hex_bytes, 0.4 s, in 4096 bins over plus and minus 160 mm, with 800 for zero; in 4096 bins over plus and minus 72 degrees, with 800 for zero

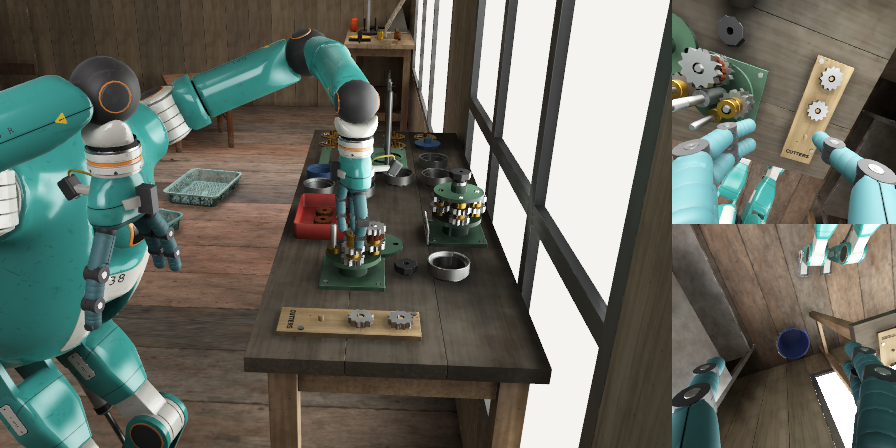R -241 386 684, 1 100 0, 33 0 94, 126, tips 0 -75 146, 12 74 147, -12 74 147. L 35 482 1051, 0 100 0, 21 0 -98, 62, tips 0 40 146, 12 -39 146, -12 -39 146. Base. Camera 633, 0 41 91, 100 -1 0

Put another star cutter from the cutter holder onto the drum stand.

8008008008008008000008008008008008008008008008007E9B2BAD780180B96E829800800800800800800800800800800800800
